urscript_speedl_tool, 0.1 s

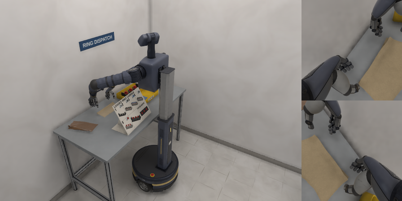R -440 1169 2015, 24 97 -9, -94 26 21, 52, tips 15 13 124, 21 80 126, 4 81 125, -12 80 122, -27 83 109. L -566 1168 1854, 19 96 -18, 56 -26 -79, 52, tips 15 -13 124, 21 -80 126, 4 -80 125, -13 -81 122, -28 -83 109. Base. Camera 1246, 0 51 86, 100 0 0

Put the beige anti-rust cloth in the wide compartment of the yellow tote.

speedl(in_tool([0.044, -0.069, 0.005, -0.13, -0.13, -0.67]), a=5) # right
rq_move(118) # right
set_thumb([0.000, 0.000, 0.000]) # right
set_index([0.000, 0.000, 0.000]) # right
set_middle([0.000, 0.000, 0.000]) # right
set_ring([0.000, 0.000, 0.000]) # right
set_little([0.000, 0.000, 0.000]) # right
speedl(in_tool([0.024, 0.005, -0.001, 0.08, -0.18, 0.65]), a=5) # left
rq_move(118) # left
set_thumb([0.000, 0.000, 0.000]) # left
set_index([0.000, 0.000, 0.000]) # left
set_middle([0.000, 0.000, 0.000]) # left
set_ring([0.000, 0.000, 0.000]) # left
set_little([0.000, 0.000, 0.000]) # left
set_base([0.000, 0.000, 0.00])
